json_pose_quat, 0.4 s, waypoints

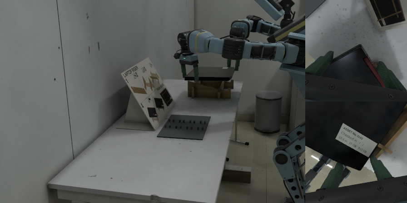R 440 -29 149, 6 12 -99, 79 -61 -2, 62. L 594 316 162, -9 -4 -100, 80 -60 -5, 101. Base. Camera -17 2173 609, 39 -87 -28, -92 -40 -4
{"right": {"position": [0.440, -0.029, 0.149], "rotation": [0.038, -0.896, -0.438, -0.054], "gripper": 0.062}, "left": {"position": [0.594, 0.316, 0.162], "rotation": [0.002, -0.893, -0.448, 0.050], "gripper": 0.101}, "base": [0.000, 0.000, 0.000]}

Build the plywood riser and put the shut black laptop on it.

{"right": {"position": [0.457, -0.058, 0.146], "rotation": [0.036, -0.889, -0.441, -0.118], "gripper": 0.060}, "left": {"position": [0.603, 0.260, 0.168], "rotation": [-0.037, -0.896, -0.442, 0.029], "gripper": 0.098}}
